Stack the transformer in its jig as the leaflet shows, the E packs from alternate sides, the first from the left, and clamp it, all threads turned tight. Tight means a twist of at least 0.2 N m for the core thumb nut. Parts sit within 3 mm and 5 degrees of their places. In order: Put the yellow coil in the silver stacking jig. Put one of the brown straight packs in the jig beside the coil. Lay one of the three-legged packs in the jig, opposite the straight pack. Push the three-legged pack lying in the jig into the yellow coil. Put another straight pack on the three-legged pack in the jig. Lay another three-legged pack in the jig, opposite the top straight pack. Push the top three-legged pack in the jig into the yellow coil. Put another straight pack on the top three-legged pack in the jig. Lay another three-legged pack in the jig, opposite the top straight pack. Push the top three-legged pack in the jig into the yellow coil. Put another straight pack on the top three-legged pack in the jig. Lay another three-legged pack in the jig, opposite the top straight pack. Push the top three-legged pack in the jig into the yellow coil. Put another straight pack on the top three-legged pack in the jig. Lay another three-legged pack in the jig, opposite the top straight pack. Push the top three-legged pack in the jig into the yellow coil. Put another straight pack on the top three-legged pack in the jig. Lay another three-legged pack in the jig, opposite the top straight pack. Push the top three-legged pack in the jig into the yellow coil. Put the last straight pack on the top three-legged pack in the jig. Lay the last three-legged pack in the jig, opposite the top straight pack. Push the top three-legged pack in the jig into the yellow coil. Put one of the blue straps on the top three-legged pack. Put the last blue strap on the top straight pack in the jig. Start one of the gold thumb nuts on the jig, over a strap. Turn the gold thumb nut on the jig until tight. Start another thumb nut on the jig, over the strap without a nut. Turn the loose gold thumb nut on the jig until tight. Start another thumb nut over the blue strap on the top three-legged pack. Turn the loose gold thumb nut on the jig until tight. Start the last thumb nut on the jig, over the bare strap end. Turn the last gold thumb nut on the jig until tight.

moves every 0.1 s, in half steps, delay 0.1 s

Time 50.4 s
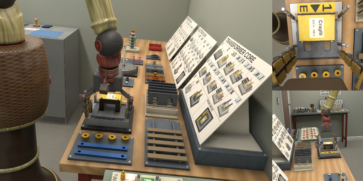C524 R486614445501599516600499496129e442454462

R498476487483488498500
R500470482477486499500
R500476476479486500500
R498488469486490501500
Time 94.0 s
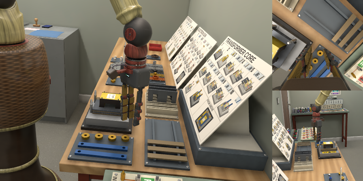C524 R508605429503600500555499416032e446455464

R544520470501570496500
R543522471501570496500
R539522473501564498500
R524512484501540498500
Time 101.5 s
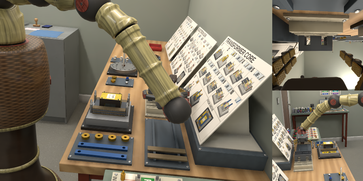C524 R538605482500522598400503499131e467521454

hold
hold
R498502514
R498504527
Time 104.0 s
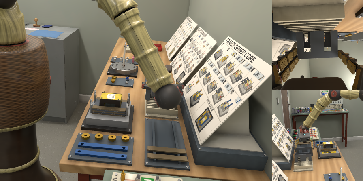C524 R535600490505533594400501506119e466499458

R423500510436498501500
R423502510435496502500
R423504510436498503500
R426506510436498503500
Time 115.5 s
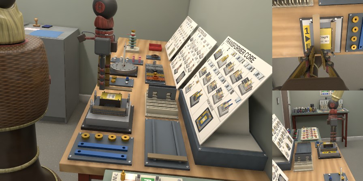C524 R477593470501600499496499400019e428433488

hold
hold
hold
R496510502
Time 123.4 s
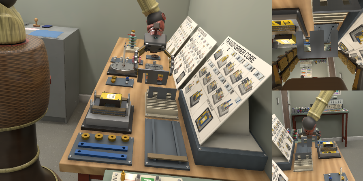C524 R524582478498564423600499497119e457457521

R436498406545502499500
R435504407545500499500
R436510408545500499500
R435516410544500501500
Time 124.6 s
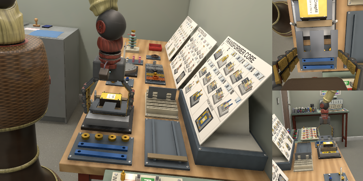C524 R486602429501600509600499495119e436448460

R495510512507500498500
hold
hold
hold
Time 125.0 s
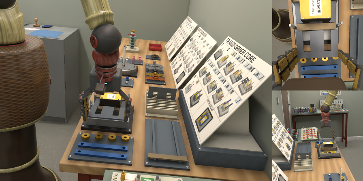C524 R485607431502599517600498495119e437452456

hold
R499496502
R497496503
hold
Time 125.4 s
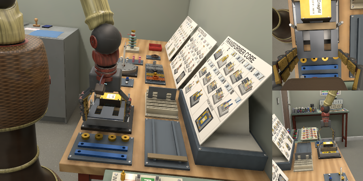C524 R485608431502599517600499495119e437453456

hold
hold
R498500511
R500504521499498502500
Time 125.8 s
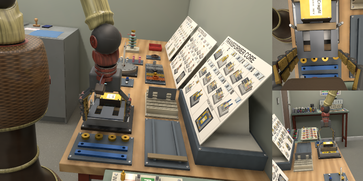C524 R485608431502599517600499495119e437453456

R499504528
R499500528
R498496533
R497496534
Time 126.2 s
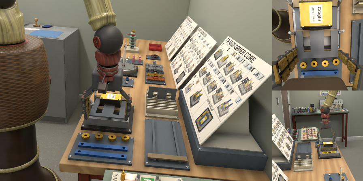C524 R486609437501599516600499496119e439453458

R497496537
R500496537500500500511
R499496526
hold
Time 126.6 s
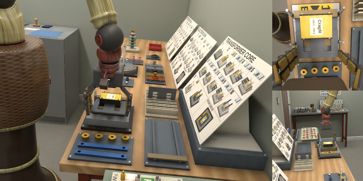C524 R486610444501599515600499496119e440451462

hold
hold
hold
hold
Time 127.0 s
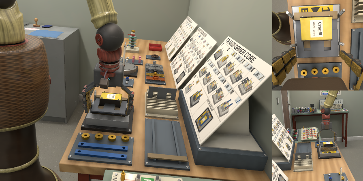C524 R486609444501599516600499496130e440451463

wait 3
R496494502
hold
hold
R499498502
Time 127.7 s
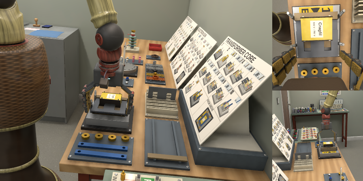C524 R486609445501599516600499496130e440451463

hold
R497496500498500499470
R497484495491494498500
R496474489483488498500
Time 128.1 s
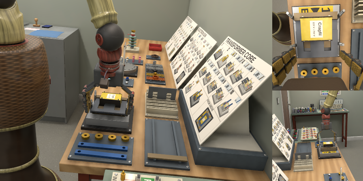C524 R486609445501599515600499496130e440451463

R500470482477484499500
R498474477479486500500
R498486469486492501500
R499498462493496499500
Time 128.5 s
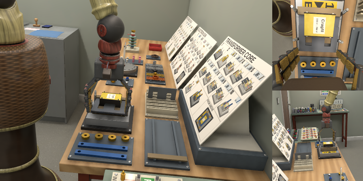C524 R486605441501600503600499506111e438446468

R498514472
R497520495
R496514526
R499502547
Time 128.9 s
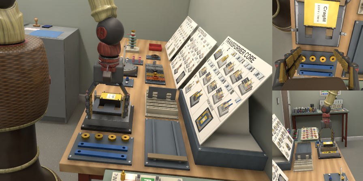C524 R486607436501600500600499508100e438448465

R499496547
R497496534
R497496519
R498496509
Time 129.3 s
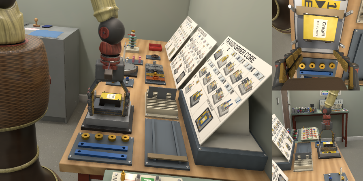C524 R486608444501600499600499508100e440447470

R498496506
hold
R497496503
hold
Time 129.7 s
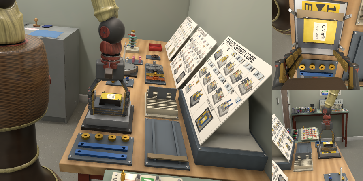C524 R486608446501600499600499508100e440447471

R497490500
R497460495
R500432484500504500460
R515442468501526498460
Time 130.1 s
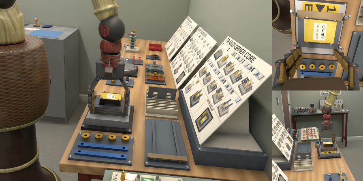C524 R486605445501600500600499508100e438445471

R532474454503550500460
R544504446503564500500
R551512441500568500500
R547514443500568497460
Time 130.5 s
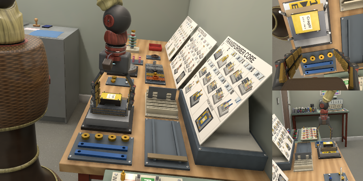C524 R492598437501600501597499478099e437445468

R545512444500568497460
R543514444500568497460
R545514444500568497460
R545516444500568497460
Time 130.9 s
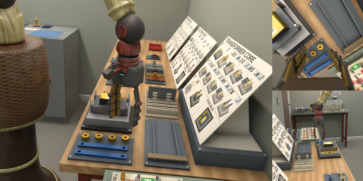C524 R502602424502600501575499434067e442454461

R545518444500568497465
R545518444500568497500
R544518446500566497500
R541520449500564497500
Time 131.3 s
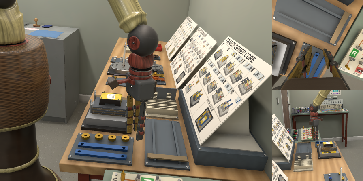C524 R512607412504600500534499406031e447464455

R535522456501558498500
R521512473500536497500
R505502491
hold
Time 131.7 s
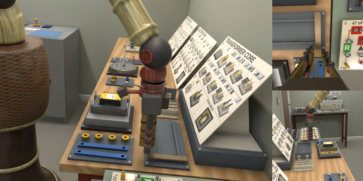C524 R520611403504600500496500400023e451474450

hold
R496496502500500500500
R497498500
R498504499
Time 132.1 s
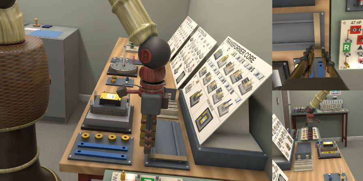C524 R519611403505600499496500400023e451473450

R499516502
R497524503
R496522502
R497514500
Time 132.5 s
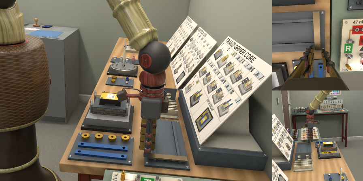C524 R520615403505600500496500400023e452476449

hold
hold
hold
R497496500500500500477
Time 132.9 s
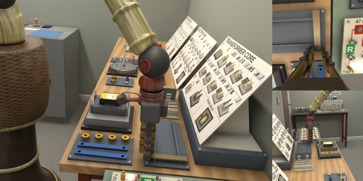C524 R520617403505600500496500400023e452477449

hold
hold
hold
hold
hold
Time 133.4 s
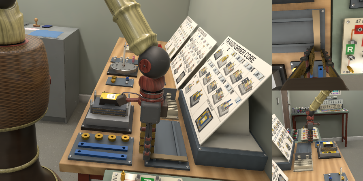C524 R519617403505600500496500400019e452478449

hold
hold
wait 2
R484474515
R467454532
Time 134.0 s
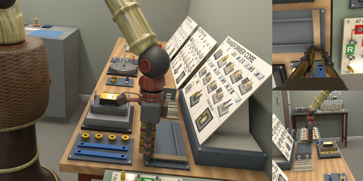C524 R519617403504600500496500400019e452478449

R443446554
R426456571
R419464578
R421466577
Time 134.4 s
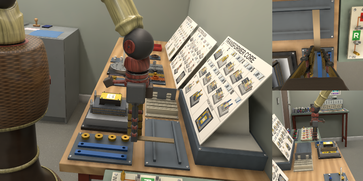C524 R508608415505600499496499400019e446463455

R421468577
R418468577
R417468579
R417470579
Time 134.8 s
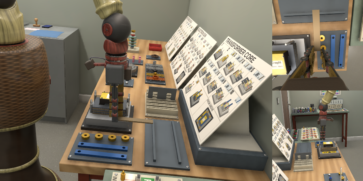C524 R491602431505600499496499400019e437449464

R419472578
R422474575
R431480565
R446486551
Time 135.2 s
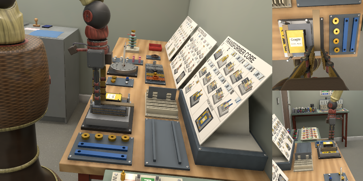C524 R475597447505600499496499400019e428438473

R468494528
R489496509500500500500
hold
hold
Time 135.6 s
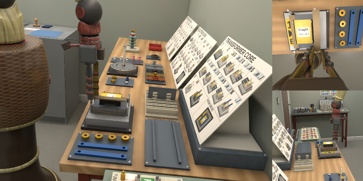C524 R470596452505600499496499400019e424434477

R497508500
R496520502
R496528505
R499528504
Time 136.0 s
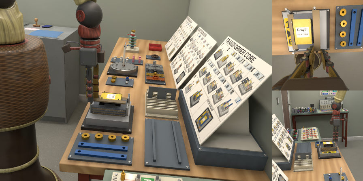C524 R470599452504600499496499400019e426436476

R499520504
R497512503500500500510
R497502503500500500507
hold
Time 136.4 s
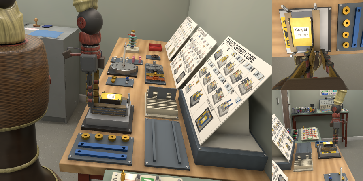C524 R470604453504600499496500400019e429439475

hold
R497496500
hold
R497498500
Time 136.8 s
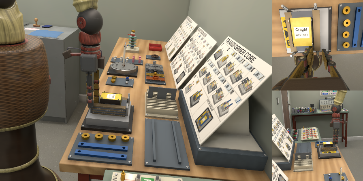C524 R470604453504600499496499400026e429439475

hold
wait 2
R500456503503502503540
R510420506509510508540
R541422517520524520540
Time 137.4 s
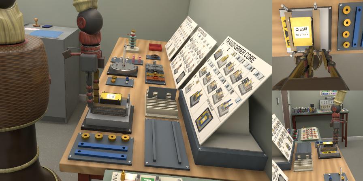C524 R470602453503600500495500400026e428438475

R569454533534536531540
R592480540541544538540
R597490541541546538540
R593494543541546538540
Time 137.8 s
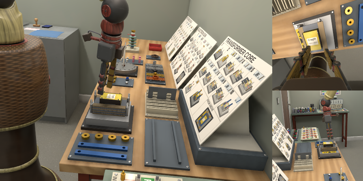C524 R483590458488597521471517406049e435441474

R589496547541546538540
R587502549543546536540
R589506550541546535540
R590510548541546535540
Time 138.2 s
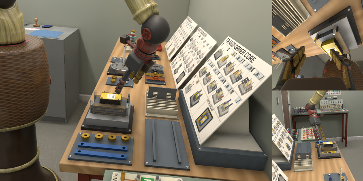C524 R503590467475581554437529428085e452462465

R589514550543546536537
R588520551543546536500
R583524553543548536500
R578532556543548536500
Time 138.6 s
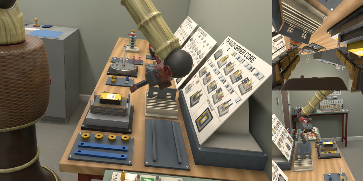C524 R522594476479554581412525460120e464490458

R568540559541546535500
R551546554536542531500
R533542547530536526500
R513526527520524517500
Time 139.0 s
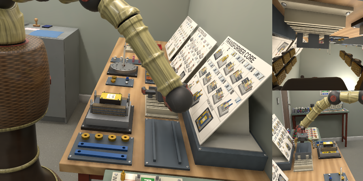C524 R537602487496526596400508494130e469514457

R502508510
hold
hold
R498502514
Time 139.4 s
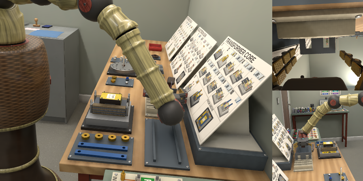C524 R539606490504518598400500504130e469520457

R499504528
R498504533
R498500527
R497498516
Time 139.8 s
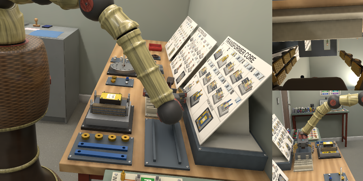C524 R540607494505518598400500505130e470520459

hold
hold
R497496500498500499479
hold
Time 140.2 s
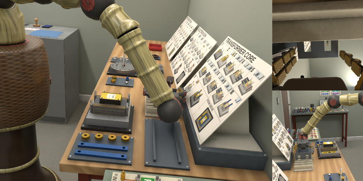C524 R540607496505518598400500505130e470519460

R496496502
hold
hold
hold
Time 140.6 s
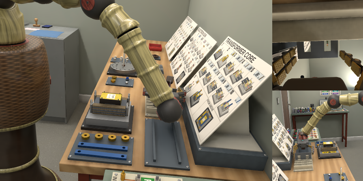C524 R540608496505518598400501505128e470519460

hold
hold
hold
hold
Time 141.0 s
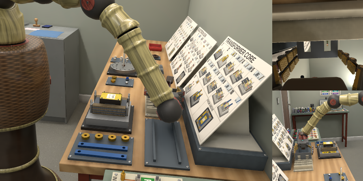C524 R540608496505518598400501505119e470519460

hold
hold
R499466502
R493438502497500500500
R472440502476500500500
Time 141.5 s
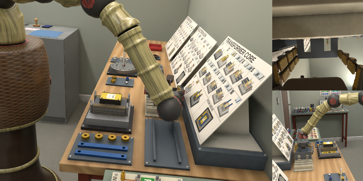C524 R540604496505518598400501505119e470517460

R444468504455500501500
R427484506442498500500
R421494503438496502500
R422498502435496502500
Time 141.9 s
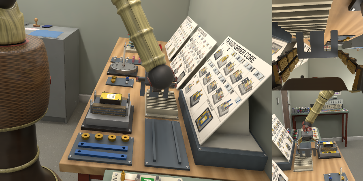C524 R528599497505548588400501506119e465488464

R423500500435498502500
R425500499435498502500
R422504499436498503500
R422504496436498503500
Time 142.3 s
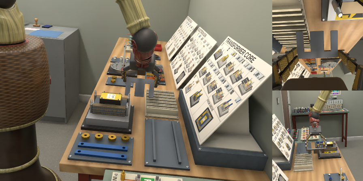C524 R513600497504581558400501505119e454460476

R423506495436498503500
R433506492441498502500
R440506493446498501500
R447508491452500504500
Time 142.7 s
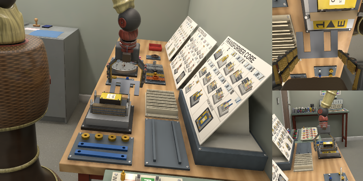C524 R498602496502598520400501504119e445445492

R458512488456500502500
R466516484460500500500
R472516484463500500500
R482510490474500499500
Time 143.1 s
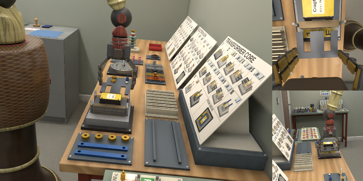C524 R489605494500600491400501504119e443442502

R493502496
hold
hold
R498496499499500502500
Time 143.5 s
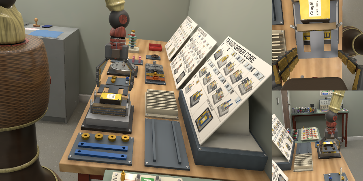C524 R488607493500599483400501504119e444443506

hold
R498498493
R499502483
R498504475498500499500
